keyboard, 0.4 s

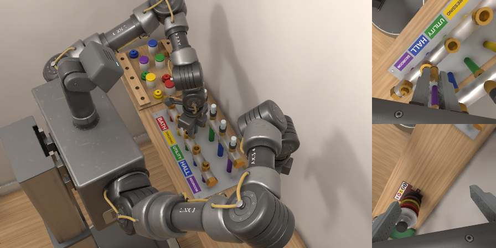R 207 1035 564, 0 100 0, 34 0 94, 110. L 11 1241 864, 0 100 0, 56 0 83, 14. Base. Camera 1422, -1 81 59, 100 1 0

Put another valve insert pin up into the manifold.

L> d9 f24 s18 e1 x7
